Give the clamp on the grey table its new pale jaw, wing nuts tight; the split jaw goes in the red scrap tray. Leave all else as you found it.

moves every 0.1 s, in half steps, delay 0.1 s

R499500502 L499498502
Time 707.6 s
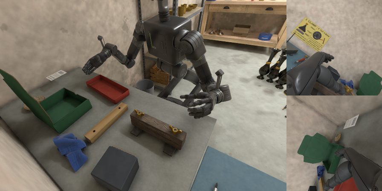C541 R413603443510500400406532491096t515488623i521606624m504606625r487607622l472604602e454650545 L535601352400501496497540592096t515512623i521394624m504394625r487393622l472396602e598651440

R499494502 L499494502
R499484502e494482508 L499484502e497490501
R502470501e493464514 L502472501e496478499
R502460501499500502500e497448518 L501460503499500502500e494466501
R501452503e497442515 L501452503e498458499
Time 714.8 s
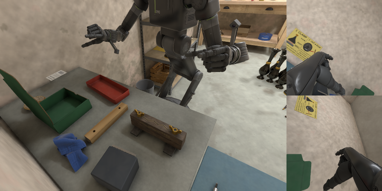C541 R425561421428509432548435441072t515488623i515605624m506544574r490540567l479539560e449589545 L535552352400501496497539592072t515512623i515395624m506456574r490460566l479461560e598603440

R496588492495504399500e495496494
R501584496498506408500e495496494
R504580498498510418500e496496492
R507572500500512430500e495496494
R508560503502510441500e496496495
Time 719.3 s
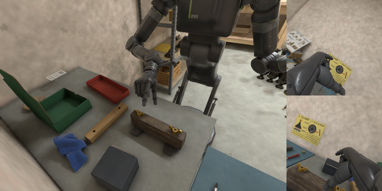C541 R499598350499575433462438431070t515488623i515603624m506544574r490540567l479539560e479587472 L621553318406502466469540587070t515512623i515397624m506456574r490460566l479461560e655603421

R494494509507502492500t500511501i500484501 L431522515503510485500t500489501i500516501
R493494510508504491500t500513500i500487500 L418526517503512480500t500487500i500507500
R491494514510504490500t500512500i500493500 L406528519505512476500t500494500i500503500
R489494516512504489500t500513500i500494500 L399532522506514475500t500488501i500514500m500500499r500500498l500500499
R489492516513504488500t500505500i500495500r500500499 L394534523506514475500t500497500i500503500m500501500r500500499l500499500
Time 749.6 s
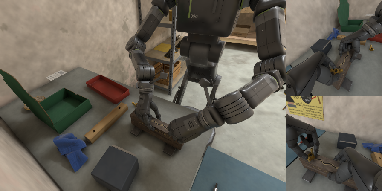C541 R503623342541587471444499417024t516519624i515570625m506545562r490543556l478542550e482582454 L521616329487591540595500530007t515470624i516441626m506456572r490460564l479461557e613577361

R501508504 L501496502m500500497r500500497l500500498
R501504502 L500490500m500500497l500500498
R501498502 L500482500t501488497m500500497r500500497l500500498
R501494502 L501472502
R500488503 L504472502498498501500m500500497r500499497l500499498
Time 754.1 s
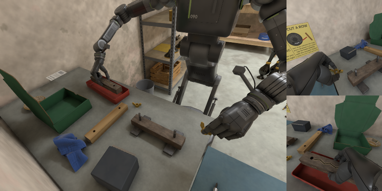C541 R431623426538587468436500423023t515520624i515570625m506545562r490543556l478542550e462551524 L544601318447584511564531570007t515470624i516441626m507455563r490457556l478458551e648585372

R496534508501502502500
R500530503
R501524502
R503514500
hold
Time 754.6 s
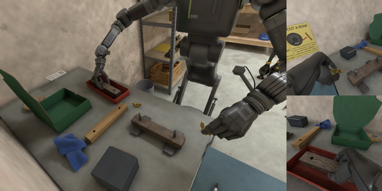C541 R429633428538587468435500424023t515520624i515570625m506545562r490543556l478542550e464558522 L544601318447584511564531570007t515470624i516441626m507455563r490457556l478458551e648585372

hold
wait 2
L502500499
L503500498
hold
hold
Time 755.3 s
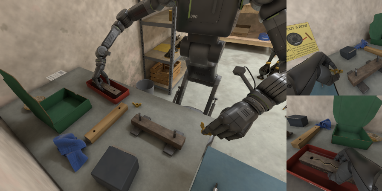C541 R429633428538587468435500424023t515520624i515570625m506545562r490543556l478542550e464558522 L544601318447584511564531570007t515470624i516441626m507455563r490457556l478458551e648585372

R502500499t501511498i501489498
R502498499t499500500i500499500
Rt500499500i500501500
R502492499t500499500i500502500
R504470495500504500500t500499500i500502500
R504444489500508500500t500498500i500502500
R506418485500510500500t500492500i500509500m500499504r500499502l500499503 L503498500
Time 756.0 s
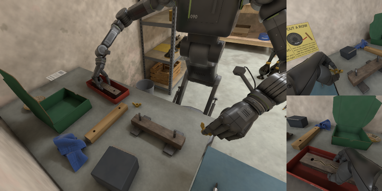C541 R429627427537587467433500426028t515516624i515573626m506545562r490543556l478542550e462554523 L544601317447584511564531570007t515470624i516441626m507455563r490457556l478458551e648585372

R508404481500512500500t500489500i500513500m500498507r500498506
R509394478500514500500t500492500m500499508r500499505l501498506
R510390477499516498500m500499507r500499503l500499503
R511394469499520498500m500500505r500500502
R514406459500526500500r500500502l500500502
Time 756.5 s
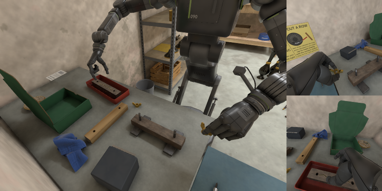C541 R431605423533587463425500434043t514507624i515586626m506543571r490541561l478540556e461542526 L544601317447584511564531570007t515470624i516441626m507455563r490457556l478458551e648585372

R518436451500532500500m500500502r500500503
R519468445499538498500e490530467
R518488441499540498500r500500502l500500502
R518494438500540500500
R520498440500540500500r500499501
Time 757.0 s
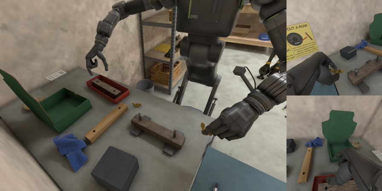C541 R434594409521587455409500458043t515507624i515586626m506543574r490541565l478540558e459545521 L544601317447584511564531570007t515470624i516441626m507455563r490457556l478458551e648585372

R518498441498542501500r500499501l501500501
R519498443498542501500
R521496441500540500500
R521498441500538500500
R520498440500540500500
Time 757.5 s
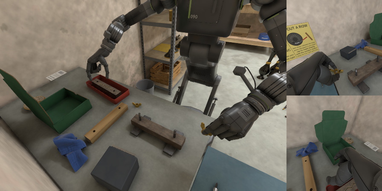C541 R439593392502586450400500496043t515507624i515586626m506543574r490540566l479540559e459564496 L544601317447584511564531570007t515470624i516441626m507455563r490457556l478458551e648585372

R518500441500540500500
R521498441500540500500e522524390
R521498441501540502500
R521502441501538502500
R521520441500538500500
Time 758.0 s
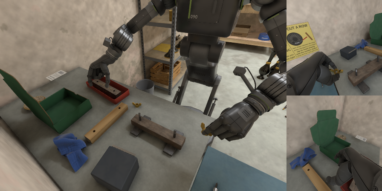C541 R443594377485587452405500530043t515507624i515586626m506543574r490540566l479540559e466570469 L544601317447584511564531570007t515470624i516441626m507455563r490457556l478458551e648585372

R519542443500536500500
R516568452500530500500
R513584465500522500500
R507586477500516500500e541518464
R507578482500512500500e534512469
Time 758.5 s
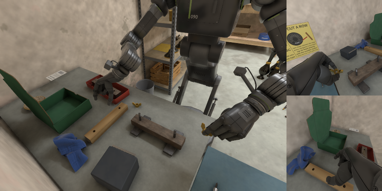C541 R446608366475587457414500551043t515507624i515586626m506543574r490540566l479540559e476575453 L544602317447584512564531570007t515470624i516441626m507455563r490457556l478458551e648585372

R505566486498508501500
R506556488500506500500
R503540490500506500500
R502528493
R500516497
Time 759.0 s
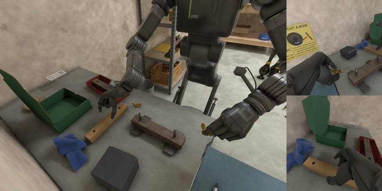C541 R447624362471587459418500557043t515507624i515586626m506543574r490540566l479540559e485578446 L544602317447584512564531570007t515470624i516441626m507455563r490457556l478458551e648585373

hold
hold
hold
hold
R500514503499502498500t500505500i500496500
R498528501
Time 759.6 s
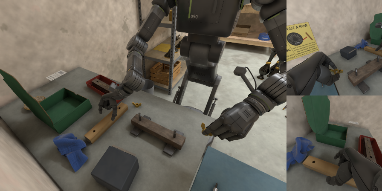C541 R447625362471587459418500557043t515507624i515586626m506543574r490540566l479540559e485578445 L544601317447584512564531570007t515470624i516441626m507455563r490457556l478458551e648585373

R498534501t500505500
R500528503t500504500i500496500
R500522503t500504500i500496500 Lt503486496
R500516503i500496500
R500508503t501503500i500495500
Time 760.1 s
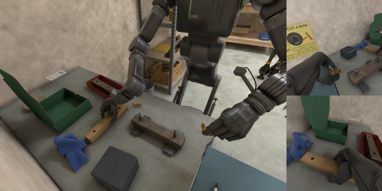C541 R446633362471587459418500558032t515514624i515579626m506543574r490540566l479540559e488579444 L544601317447584512564531570007t516470624i516441626m507455563r490457556l478458551e648585373

Rt500504500i500495500
Ri500494500
R500500503t500504500i500494500
Rt500504500i500494500
Rt500504500i500499499
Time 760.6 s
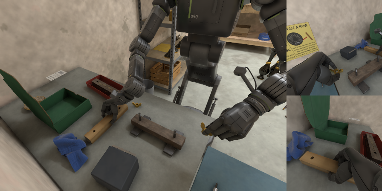C541 R446633362471587459418500558025t515518624i515573626m506543574r490540566l479540559e488579444 L544601317447584512564531570007t517470624i516441626m507455563r490457556l478458551e648585373

Ri500493499 Lt500486496
Rt501512498i502486497m500500497r500501498l500500498
Rt502520495i503478494r500500497
R503486500498498501500t502521495i503478494m500500497l501500497
R507464500498494501500t501522495i502477494m500500497r500500497
R513434498498490501500m500500497r500500497l501501498e472488516
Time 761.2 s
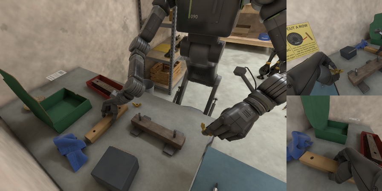C541 R447633362472587459418500557022t515520624i516571625m506543571r490540564l479540557e488580444 L544601317447584512564531570007t516470624i516441626m507455563r490457556l478458551e648585373

R518412497499486498500t501519496i502481495m500500497r500500497l500500498
R524400495500480500500t502521495i503479494m500500497r500500497l500500498
R528396494500474500500t503522495i504478494m500500497l500500498
R536408491500468500500m500500497r500501497l500501498
R542432488500464500500m500500497l500501498e472484516
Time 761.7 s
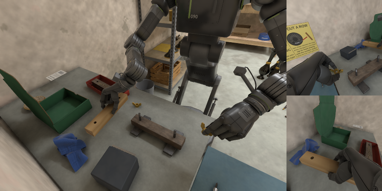C541 R452613360478587455410500545023t514519624i514571626m506543567r490540560l479540554e481576449 L544601317447584512564531570007t516470624i516441626m507455563r490457556l478458551e648585373

R546460488500460500500e478490517
R546476485500460500500m500501498r499501498l500501498e483494518
R545484486499460498500e488496517
R545486486497460500500e488498517
R546488488498460501500m500501500r500502499e488498517
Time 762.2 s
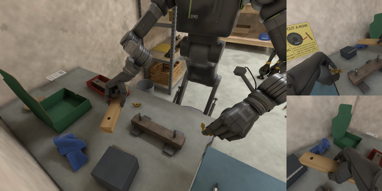C541 R464603356494587451401500513023t515519624i516571626m506544563r490542556l478542551e476574453 L544601317447584511564531570007t516470624i516441626m507455563r490457556l478458551e648585373

R547488486500460500500e488496511
R546486485500460500500e490492510
R545486486500460500500e490492507
R546486485500460500500e490492507
R545488486499460498500e491492504
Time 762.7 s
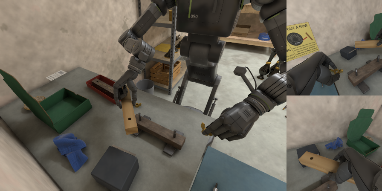C541 R476600352511587451403500477023t515519624i516570626m506545563r490543556l478542551e473573456 L544601317447584511564531570007t516470624i516441626m507455563r490457556l478458551e648585373

R546486485499458498500e491490502
R545486486500460500500e492488499
R545486486500462500500e494488495
R542488486498464501500e495488494
R540496487499466498500
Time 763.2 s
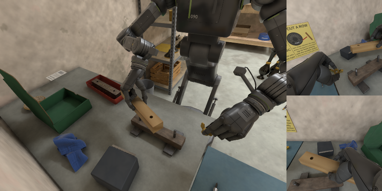C541 R489598347527587459416500445023t515519624i516571626m506545563r490543556l478542551e471570456 L544601317447584512564531570007t516470624i516441626m507455563r490457556l478458551e648585373

R539504488499468498500
R534516489500472500500
R533526490500476500500
R528530491500480500500
R525532493500484500500
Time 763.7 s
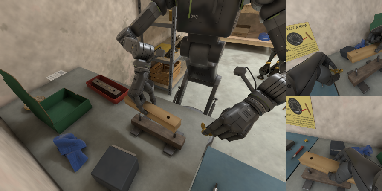C541 R499601344537587467434500425023t515519624i516570626m506545563r490543556l478542551e472569454 L544601317447584512564531570007t516470624i516441626m507455563r490457556l478458551e648585373

R519528495499486498500
R515524496497490500500
R507514500498494501500
R504506502500498500500
hold
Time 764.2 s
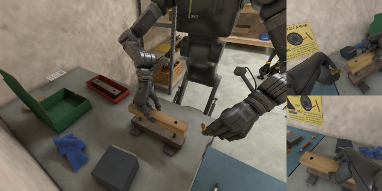C541 R503609342541587471443500418023t515519624i516571626m506545563r490543556l478542551e474572452 L544601317447584512564531570007t516470624i516441626m507455563r490457556l478458551e648585373

hold
hold
hold
R500502503
R500506503501500502500 Lt500487496
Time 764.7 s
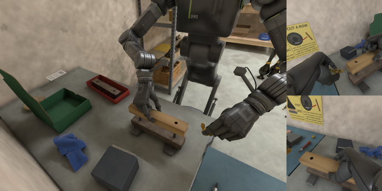C541 R503609342541587471443500418023t515519624i516570626m506545563r490543556l478542551e474572452 L544601317447584512564531570007t516470624i516441626m507455563r490457556l478458551e648585373

R501508504
R501506504
hold
R497500502
hold
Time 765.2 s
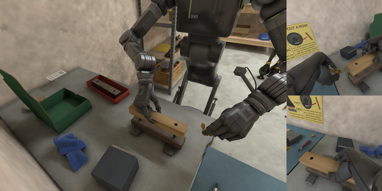C541 R504611342540587472443500418023t515519624i516570626m506545563r490543556l478542551e475573452 L544601317447584512564531570007t515470624i516441626m507455563r490457556l478458551e648585373

R497496500t503523495
R502496499
R504496502
hold
R500496507
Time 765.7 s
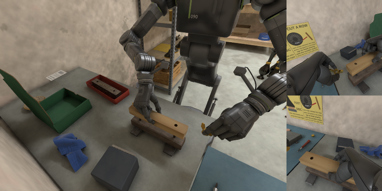C541 R504611342540587472443500418023t515520624i516571626m506545563r490543556l478542551e475573452 L544601317447584512564531570007t515470624i516441626m507455563r490457556l478458551e648585373

R498498504
R496498501
R498498501
R500498503
R501502504
